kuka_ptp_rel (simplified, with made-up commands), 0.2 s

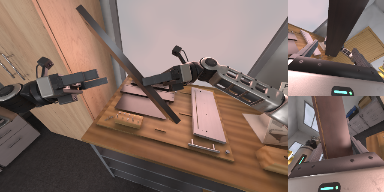R joints 57 50 -56 106 146 -54 -31, 398 -38 349, -16 98 -8, 77 7 -63, 87. L joints 34 61 -37 119 154 -35 -39, 405 91 370, 18 -98 12, -76 -7 64, 110. Torso joints 479. Base. Camera 124 -8 540, 75 -8 -66, -10 -99 0

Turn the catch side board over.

R: PTP_REL {A1 -0.05, A2 0.00, A3 -0.01, A4 -0.01, A5 -0.01, A6 0.00, A7 -0.05}
R: GRIP(66.0)
L: PTP_REL {A1 2.29, A2 -3.41, A3 -0.52, A4 -0.75, A5 -5.46, A6 0.89, A7 5.35}
